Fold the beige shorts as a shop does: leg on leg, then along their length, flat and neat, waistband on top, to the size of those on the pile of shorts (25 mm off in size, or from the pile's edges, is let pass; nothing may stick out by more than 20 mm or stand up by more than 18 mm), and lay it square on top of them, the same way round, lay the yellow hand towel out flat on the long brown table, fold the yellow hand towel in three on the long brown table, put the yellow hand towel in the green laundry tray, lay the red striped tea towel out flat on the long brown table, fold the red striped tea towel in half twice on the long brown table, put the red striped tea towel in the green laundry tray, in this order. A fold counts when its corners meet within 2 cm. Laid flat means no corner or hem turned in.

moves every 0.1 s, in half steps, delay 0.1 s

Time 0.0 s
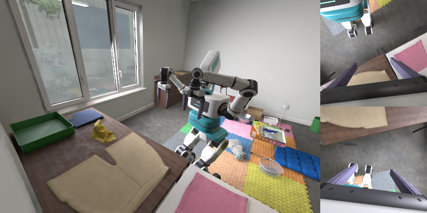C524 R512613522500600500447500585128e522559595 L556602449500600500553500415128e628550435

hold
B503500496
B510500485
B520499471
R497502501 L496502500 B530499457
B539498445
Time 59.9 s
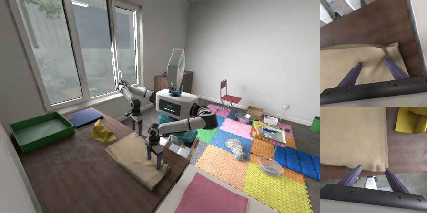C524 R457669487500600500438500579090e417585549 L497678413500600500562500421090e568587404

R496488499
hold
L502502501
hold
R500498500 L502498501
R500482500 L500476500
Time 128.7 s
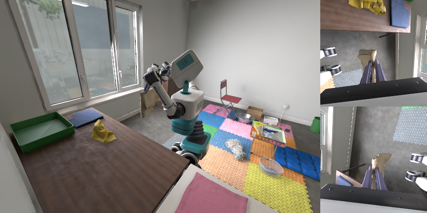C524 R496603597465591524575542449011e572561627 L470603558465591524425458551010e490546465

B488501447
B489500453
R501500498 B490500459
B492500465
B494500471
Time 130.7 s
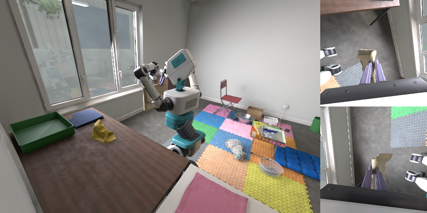C524 R503603631472591531561542433011e589561639 L468603600472590532440457567010e467546504

B558500500
B561500500
B564500500
B567500500
B569500500
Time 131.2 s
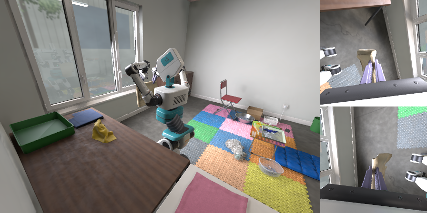C524 R480603656472591531561542433011e567561664 L445603625472590532439457567010e445546529

B570500501
B571500501
B572500500
B573500500
B573500500
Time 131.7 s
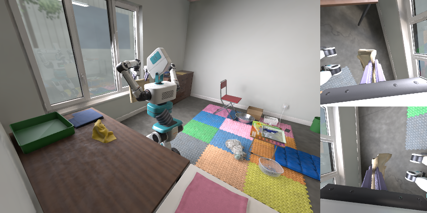C524 R453603685472591531561542433011e541561693 L419603654472590532439457567010e419546557

B572500500
B571500500
B570501501
B568501501
B566500500
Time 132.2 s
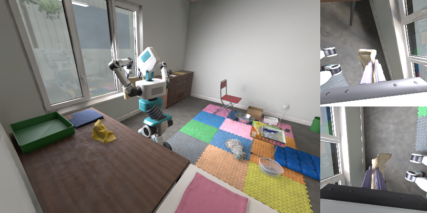C524 R426603714472591531561542433011e514561722 L392603683472591532439458567010e392546587

B563499500
B560500500
B556500500
B553500500
B549500501
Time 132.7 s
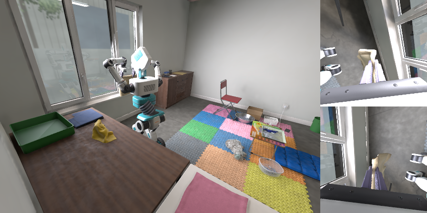C524 R404603739472591531561542433011e490561748 L369603708472591532439458567010e369546612

B545500501
B540500500
B535500500
B530500500
B525500500
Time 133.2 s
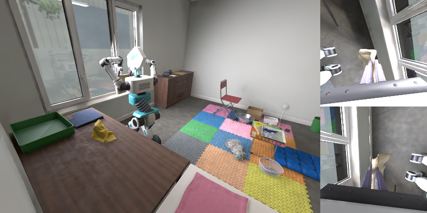C524 R389603756472591531561542433011e474561766 L354603724472591531439458567010e353546630

B519500500
B514500500
B508500500
hold
B501500504
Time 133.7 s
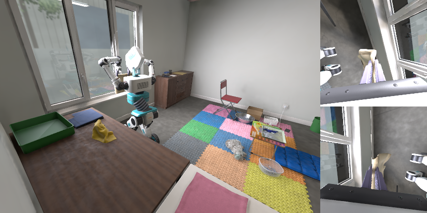C524 R383603762472591531561542433011e468561773 L348603731472591531439458567010e346546637

B502500509
B503500515
B504500521
L499500497 B506500527
B507500533
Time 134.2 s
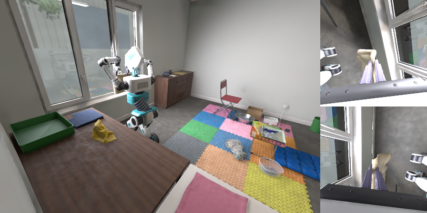C524 R377603759470591530565542436011e462561775 L344603726470590530436457564010e347546634

R498500499 B508501539
B509501544
B509500548
B510500553
B511501558
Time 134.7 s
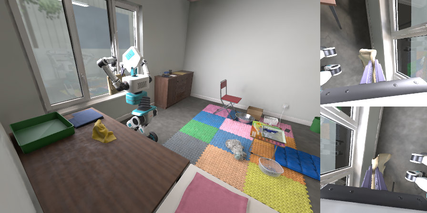C524 R359603751466591524574542448011e441561780 L332603713465590525426457552010e349546622

B512501562
R498500499 B513501566
L501498498 B514501570
B515501573
B515501576
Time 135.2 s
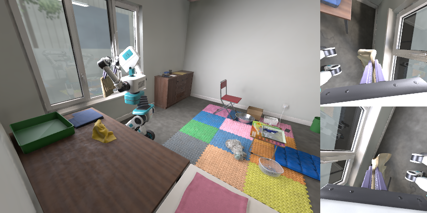C524 R334603732461591515585542468011e408561781 L318603688460590515415457532010e357546606

B515501578
B515501580
R501498498 B516501582
B516501583
B516501583
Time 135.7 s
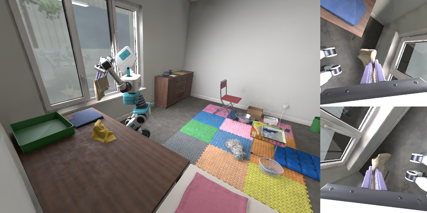C524 R310603698458591501591542498010e360561767 L309603651457590501410457502010e376546586

B516501584
B517501584
B517501583
L500500500498498499506 B516502582
B515502581
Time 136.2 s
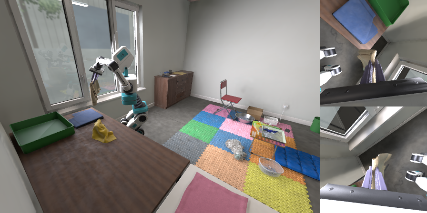C524 R300603665460591489587542524010e331561748 L312603620459591489413458476010e393546576

B515501579
B515501576
L500498500 B515501573
B514501570
B513500567
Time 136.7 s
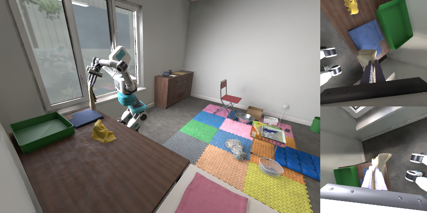C524 R299603628465591478576542549010e305561717 L325603589465591477424458451010e414546572

B512500564
B511501559
R499500502 B511501555
B510501550
L499500502500500500500 B509500545
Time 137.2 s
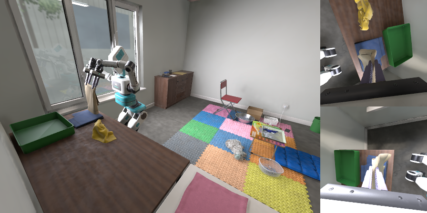C524 R307603601471591470563542565010e291561687 L341603569471591469437458435009e432546573

R499498502 B508500539
B507500534
L500498500 B505500529
L500498500 B504500523
L499498502500500500506 B503500517
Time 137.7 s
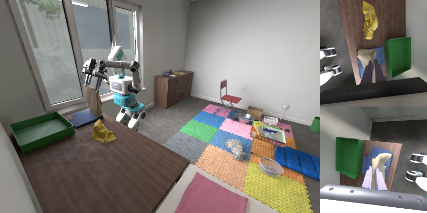C524 R314603587475591466554542573010e286561668 L351603559475591466447458427009e442546575

R499500502 B502500511
hold
R499498502
hold
hold
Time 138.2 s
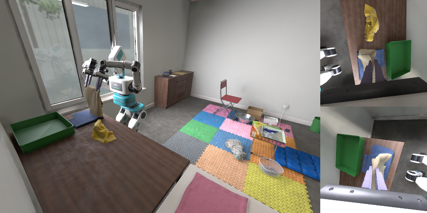C524 R315603584476591465552542574010e285561664 L354603558476591465449458425008e445546576

hold
hold
hold
L500500500
hold
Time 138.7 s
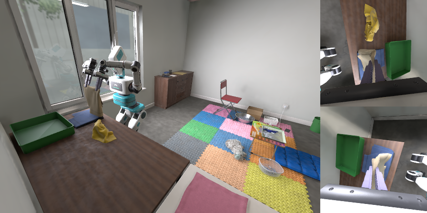C524 R315603584476591465552542574010e285561664 L354603557476591465449458425008e445546576

hold
hold
hold
hold
hold
hold
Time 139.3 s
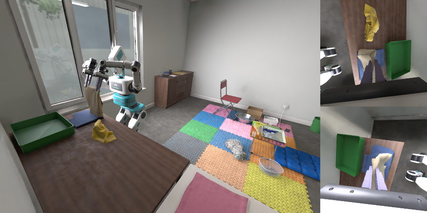C524 R315603584476591465552542574010e285561664 L354603557476591465449458425008e445546576

hold
R481502488 L482500486
R463504475500502500500 L461502472500502500500
R452506469500504500500 L451506466500504500500
R454504469 L452504464
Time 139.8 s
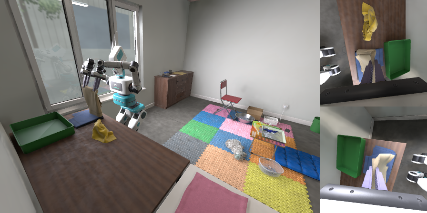C524 R308604580476591466553542574010e284563662 L347604553476591466447458426008e438547574

R458502471500502500500 L455502467497502501500
R457504473500504500500 L455504467
R455504472 L453504467499504502500
R456504470499502502500 L453502467
R456504470499502502500 L455502467499502502500
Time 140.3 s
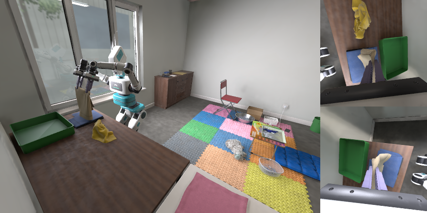C524 R298605572475591467555541573010e283566660 L335605544475591467446458427008e428550572

R456504470497502501500 L457504468498502499500
R464504467 L462504466
R469504464 L469506462
R473506464 L472506461
R471506463 L471506463
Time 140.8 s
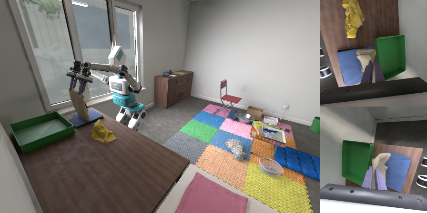C524 R287606563475591467555542572010e283569655 L324606535475591467445458428008e416555570

R471506463 L471506463499500502500
R471506463 L471506463
R471506463 L472506461
R471506463 L471506463
R471506463 L471506463
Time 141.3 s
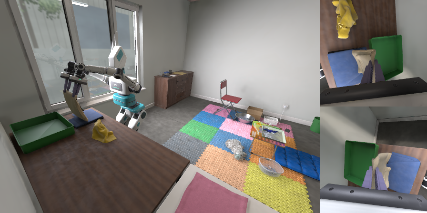C524 R279608553475591467555542572010e286571647 L316608524475591467445458428008e405562568

R471506463 L472506461
R471506463 L472506461
R472508466 L473506464
R483514478 L483514478
R494522493 L493520491
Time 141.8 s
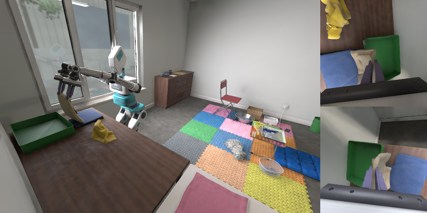C524 R272611543475591467555542572010e292575637 L309611515474591468444459428008e389574572

R498524499 L500522496
R498524499 L499524497
R499526497 L499524497
R500526500e492502503 L500524500
R504522506 L505522504
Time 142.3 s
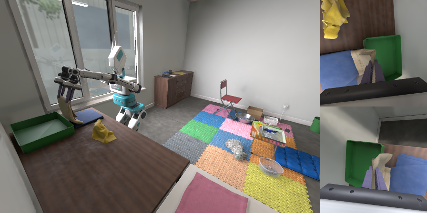C524 R271618543474591466555542572010e290578637 L308618514474591467445458428008e391575569

R509516510 L509518510
R510516513 L510516513
R509516514 L511516515
R509518514 L512516513
R509516514 L510516513
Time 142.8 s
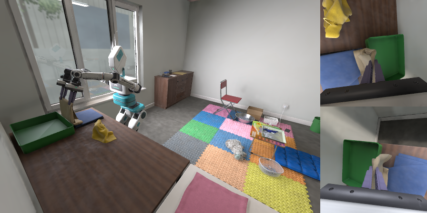C524 R274624546474590466555543572010e285578642 L311624517474591466445457428008e399571565

R510518513 L510518513
R510518513 L510518513
R509516514 L511516515e515486499
R509514514 L511514515
R511514515 L511514515
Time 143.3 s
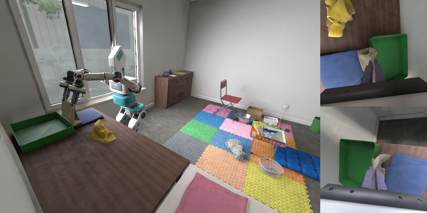C524 R276628549474590466555543572010e283579645 L313628521474591466445458428008e403569564

R513514516 L512514513
R511514517 L513514516
R511512515 L511514515
R507508509 L507508509
L503502503
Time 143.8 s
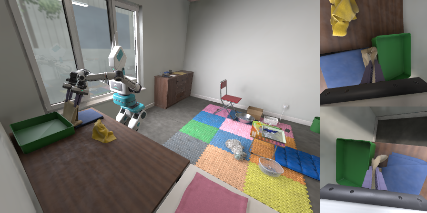C524 R279632553474590466555543572010e280580648 L316632524474591466445458428008e407566563

hold
hold
hold
hold
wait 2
R494486493 L496486494
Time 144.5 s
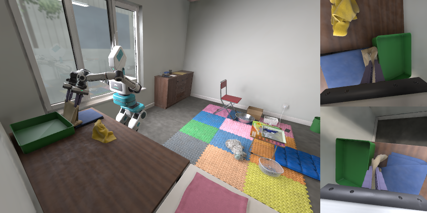C524 R279632553474591466555542572010e280580649 L316632525474591467445458428008e407566563

R490472487 L490472487
R489466485 L489468485
R489468485 L489468485
R489468485 L489468485
R488466487 L489468485
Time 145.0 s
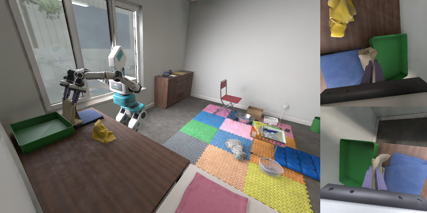C524 R277625549475591466555542572010e283578646 L314625521474591467445458428008e404567564

R489468485497500501500 L489470485497500501500
R489470485496500505500 L489470485494500504500
R489470485496502505500 L489470483494500504500
R487470484494502504500 L489470483494500504500
R487472484494500504500 L487472484494500504500
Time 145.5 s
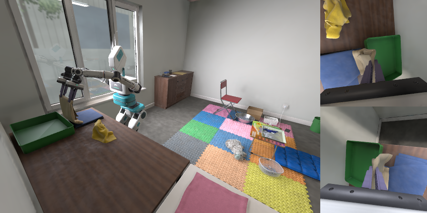C524 R274616545472589464555545570010e287576642 L311616517472589464446455429008e399568566

R486472486496500505500 L487470484494500504500
R489470485496500505500 L489470485494500504500
R489472485494500504500 L489474485
R492484493 L493484491497500501500
R496494499
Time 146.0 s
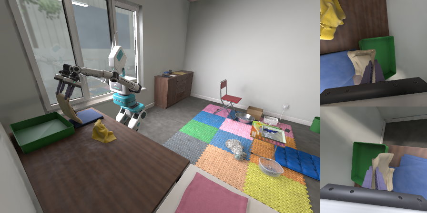C524 R270609541470587460553550568010e290574639 L307609513470587461447451431008e394571569

hold
hold
hold
R500500500
hold
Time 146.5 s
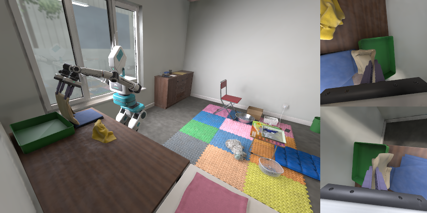C524 R270609541469586460553550568010e290574639 L307609513470587460447450432008e394570569

hold
hold
hold
hold
hold
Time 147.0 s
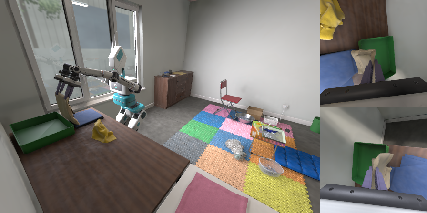C524 R270609541469586460553550568010e290574639 L307609513470587460447450432008e394570569

hold
hold
hold
hold
hold
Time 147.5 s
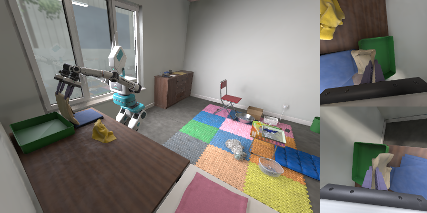C524 R270609541469586460553550568010e290574639 L307609513470587460447450432008e394570569

hold
hold
hold
hold
R500480500488500508500 L501478498487498510500
R500460500478500519500 L501458498476498518500
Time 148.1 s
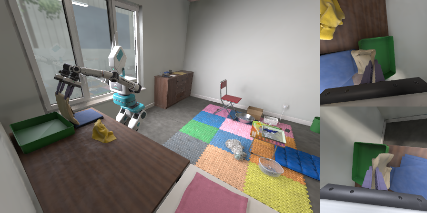C524 R270609541469586459553551568010e290574639 L307609513469586459447449432008e394570569

R500450504472500521500 L503448503472500521500
R498456499473500520500 L500456500475502520500
R488476487482500514500 L490476487482502514500
R480490473488500508500 L480492475488500508500
R476500467491500507500 L474500466491500507500
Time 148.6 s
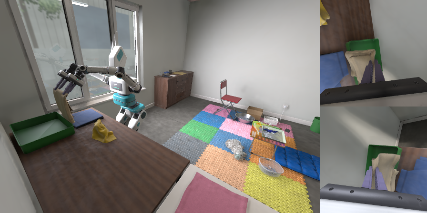C524 R269599539456569442542573554010e285571650 L306599511456569443458427446008e408559569

R475500469491500507500 L476500467491500507500
R477498470491500507500e504504489 L477498470490500509500
R475500469491500507500 L475498469488500508500
R475500469491500507500 L475500469489500506500
R477502472491500507500 L477500472491500507500
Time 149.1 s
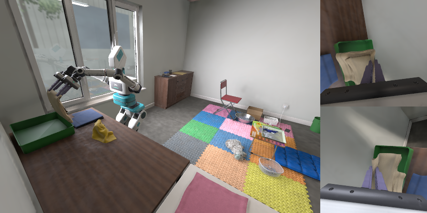C524 R262599530451561437537579548010e285573646 L299599502452561437463421452008e403563568

R487512484 L488514482e492520486
R498528495500500500500 L496528494500500500500e498518489
R500534500503500497500 L501534498503500497500e497512492
R499536502503500497500 L500534500503500497500
R499536502503500497500 L502534501503500497500
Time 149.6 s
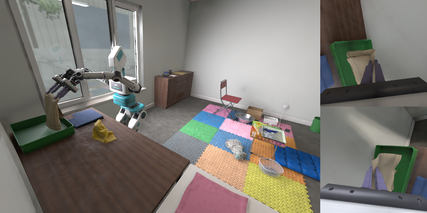C524 R259605527451560436537580547010e285576644 L296605499451560436463420453008e401568566

R500536500503500497500 L502536501503500497500
R500534500503500497500 L502534501503500499500
R502534501503500497500 L500534500503500499500
R502534501503500497500 L500536500503500497500
R499532502503500499500 L500532500503500497500
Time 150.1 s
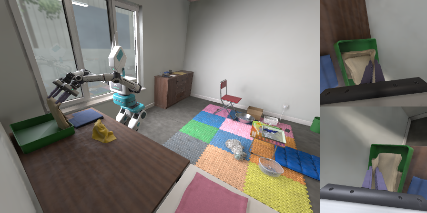C524 R260615527453563438539578550010e283580643 L297615499452563438461422451008e400570564

R499520502503500499500 L500518500
hold
hold
hold
hold
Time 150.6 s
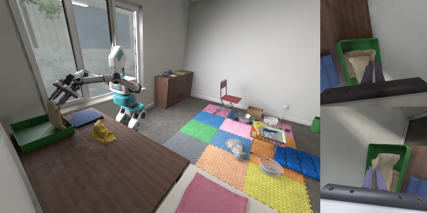C524 R260619527453564439539577551010e283581643 L297619499453564439461423450008e400572563

hold
hold
hold
hold
hold
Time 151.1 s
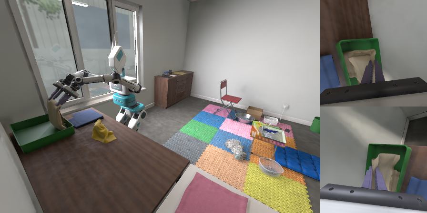C524 R260619527453564439539577551010e283581643 L296619499453564439461423450008e400572563

hold
hold
hold
hold
hold
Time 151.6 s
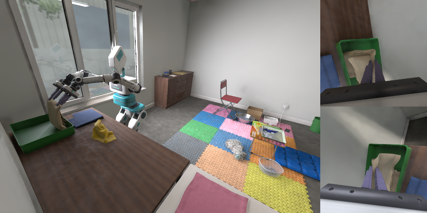C524 R260619527453564439539577551010e283581643 L297619499453564439461423450008e400572563

hold
hold
hold
hold
hold
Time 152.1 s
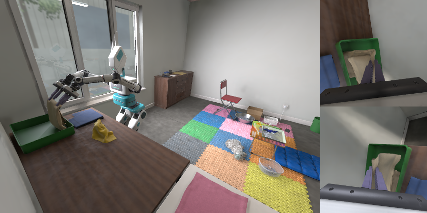C524 R260619527453564439539577551010e283581643 L297619499453564439461423450008e400572563

hold
hold
hold
hold
hold
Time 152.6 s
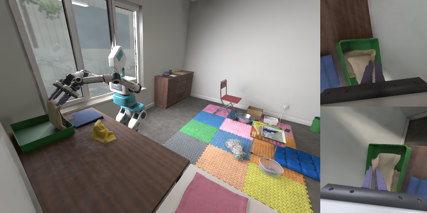C524 R260619527453564439539577551010e283581643 L296619499453564439461423450008e400572563

hold
hold
R499508502 L502508501503498499500
R501518503503500499500 L501518503
R499524502 L501524503501500498500
R501524503503500499500 L502524501501500498500
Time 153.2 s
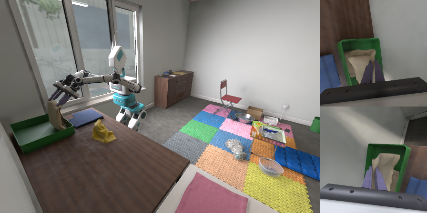C524 R260621528454565440540576551010e283582643 L297621499454565440461424448008e399573563

R501524503 L502522501503500499500
R502522505503500499500 L503522503503500499500
R508516512503500497500 L510516513503500497500e511506489
R514508520503500497500 L516510519503500497500
R518504524503500497500 L519504522503500497500
